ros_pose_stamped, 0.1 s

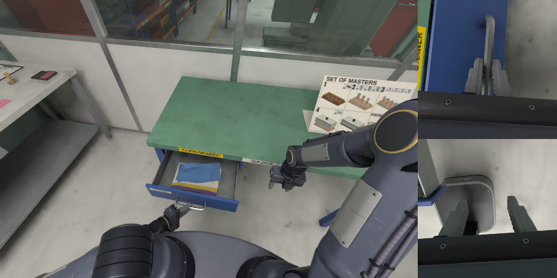R 396 -212 918, 1 0 -100, 0 -100 0, 54. L 315 158 728, 74 -57 -35, -42 1 -91, 12. Base. Head 10 50. Camera 47 14 1585, 63 11 -77, 17 -98 0
right_pose: {position: {x: 0.3960, y: -0.2120, z: 0.9179}, orientation: {x: -1.000, y: 0.002, z: -0.003, w: 0.001}}
right_gripper: {position: 0.0544}
left_pose: {position: {x: 0.3154, y: 0.1583, z: 0.7282}, orientation: {x: -0.454, y: 0.685, z: -0.539, w: 0.184}}
left_gripper: {position: 0.0117}
base: {forward: 0.0000, left: 0.0000, turn_left: 0.000}
head: {pan: 0.174, tilt: 0.873}

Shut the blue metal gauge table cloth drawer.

right_pose: {position: {x: 0.3961, y: -0.2118, z: 0.9178}, orientation: {x: -1.000, y: 0.002, z: -0.003, w: 0.001}}
left_pose: {position: {x: 0.3378, y: 0.1580, z: 0.7295}, orientation: {x: -0.454, y: 0.682, z: -0.542, w: 0.186}}
left_gripper: {position: 0.0000}
base: {forward: 0.0000, left: 0.0001, turn_left: 0.000}
